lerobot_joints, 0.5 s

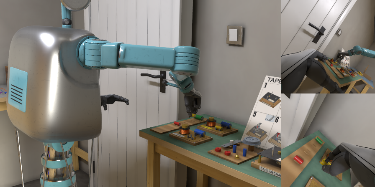R joints 95 53 -108 107 45 -55 73, 549 -247 900, 1 0 -100, 100 0 1, 2, tips 15 35 124, 16 59 125, 7 44 64. L joints 17 55 -55 109 7 25 106, 362 85 901, -14 -98 -14, -97 17 -20, 96, tips 15 12 123, 21 -106 124, 4 -106 125. Torso joints 301. Base. Camera -603 -1310 1342, 61 76 -22, 78 -62 0
{"right_j1.pos": 95.3, "right_j2.pos": 52.9, "right_j3.pos": -107.5, "right_j4.pos": 107.1, "right_j5.pos": 44.9, "right_j6.pos": -54.9, "right_j7.pos": 73.1, "right_grip.pos": 2, "right_thumb_x.pos": 15.3, "right_thumb_y.pos": 34.6, "right_thumb_z.pos": 123.7, "right_index_x.pos": 15.9, "right_index_y.pos": 59.0, "right_index_z.pos": 125.1, "right_middle_x.pos": 6.7, "right_middle_y.pos": 44.1, "right_middle_z.pos": 63.8, "left_j1.pos": 16.9, "left_j2.pos": 55.1, "left_j3.pos": -54.9, "left_j4.pos": 109.0, "left_j5.pos": 7.2, "left_j6.pos": 24.5, "left_j7.pos": 106.3, "left_grip.pos": 100, "left_thumb_x.pos": 15.2, "left_thumb_y.pos": 12.0, "left_thumb_z.pos": 123.1, "left_index_x.pos": 21.2, "left_index_y.pos": -105.6, "left_index_z.pos": 124.3, "left_middle_x.pos": 4.1, "left_middle_y.pos": -106.2, "left_middle_z.pos": 125.3, "t1.pos": 300.7, "forward.pos": 0.0, "left.pos": 0.0, "turn_left.pos": 0.0}

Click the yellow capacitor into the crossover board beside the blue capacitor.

{"right_j1.pos": 97.2, "right_j2.pos": 77.7, "right_j3.pos": -112.7, "right_j4.pos": 124.4, "right_j5.pos": 40.2, "right_j6.pos": -50.6, "right_j7.pos": 67.3, "right_grip.pos": 0, "right_thumb_x.pos": 16.0, "right_thumb_y.pos": 43.8, "right_thumb_z.pos": 121.0, "right_index_x.pos": 17.3, "right_index_y.pos": 49.3, "right_index_z.pos": 122.0, "right_middle_x.pos": 6.6, "right_middle_y.pos": 44.0, "right_middle_z.pos": 63.0, "left_j1.pos": 16.9, "left_j2.pos": 55.3, "left_j3.pos": -54.7, "left_j4.pos": 109.4, "left_j5.pos": 7.3, "left_j6.pos": 24.3, "left_j7.pos": 106.3, "left_grip.pos": 100, "left_thumb_x.pos": 15.1, "left_thumb_y.pos": 11.9, "left_thumb_z.pos": 123.1, "left_index_x.pos": 21.2, "left_index_y.pos": -105.6, "left_index_z.pos": 124.3, "left_middle_x.pos": 4.1, "left_middle_y.pos": -106.1, "left_middle_z.pos": 125.3, "t1.pos": 299.1, "forward.pos": 0.0, "left.pos": 0.0, "turn_left.pos": 0.0}
